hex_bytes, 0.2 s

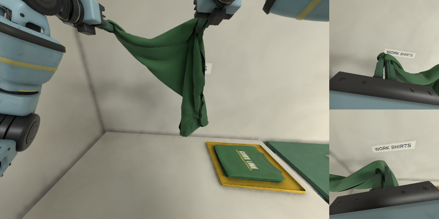R 128 -107 480, -14 37 92, 99 0 15, 6. L -207 -111 488, 26 8 96, 97 0 -26, 6. Base. Head 3 24. Camera 675, 0 41 91, 100 0 0

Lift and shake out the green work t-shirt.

8167A280C8027727FAEF0800800800800800800EF0800800800800800
